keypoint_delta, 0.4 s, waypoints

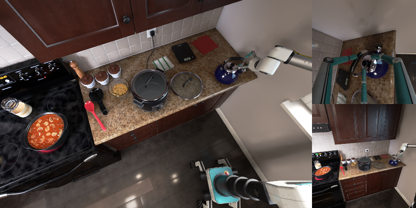R 611 851 707, 13 71 69, -7 70 -71, 52, tips 0 -33 199, 28 16 199, -28 16 199. Base. Camera 1099, -2 91 42, 100 2 0

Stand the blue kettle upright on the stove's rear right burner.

R482480514485516495490513480t500500500i500500500m500500500 B500500500
